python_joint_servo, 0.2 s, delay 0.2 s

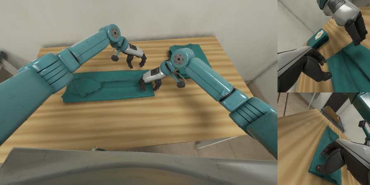R joints 46 20 -51 83 69 -71 -47, 456 -35 870, -1 0 -100, 2 100 0, 36, tips 15 21 124, 21 72 125, 4 73 125. L joints 67 8 -64 43 84 -57 -52, 591 39 882, 0 0 -100, -31 95 0, 36, tips 15 -21 125, 21 -73 125, 4 -73 126. Torso joints 361. Base. Camera 119 3 1401, 51 2 -86, 5 -100 0
right.servo_j([0.799, 0.342, -0.895, 1.452, 1.208, -1.241, -0.829])
right.gripper.move(0.036)
right.move_thumb(0.015, 0.021, 0.124)
right.move_index(0.021, 0.072, 0.125)
right.move_middle(0.004, 0.073, 0.125)
left.servo_j([1.163, 0.147, -1.111, 0.748, 1.465, -1.001, -0.908])
left.gripper.move(0.036)
left.move_thumb(0.015, -0.021, 0.125)
left.move_index(0.021, -0.073, 0.125)
left.move_middle(0.004, -0.073, 0.126)
torso.move(0.361)
base.move(0.000, 0.000, 0.000)

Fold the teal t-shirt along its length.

right.servo_j([0.806, 0.288, -0.918, 1.442, 1.168, -1.230, -0.785])
right.move_middle(0.004, 0.072, 0.125)
left.servo_j([1.162, 0.148, -1.112, 0.751, 1.465, -1.001, -0.906])
left.gripper.move(0.037)
left.move_thumb(0.015, -0.021, 0.124)
base.move(0.004, -0.024, 0.000)
